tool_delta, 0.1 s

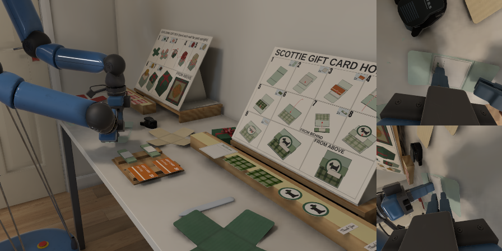R -247 421 1074, -3 53 85, 2 85 -53, 8. L -250 439 1164, 0 100 0, 4 0 -100, 0. Base. Camera 452, 0 35 94, 100 1 0

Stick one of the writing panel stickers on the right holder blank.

R500500490500500500501 L500510494500500500500 B500500500
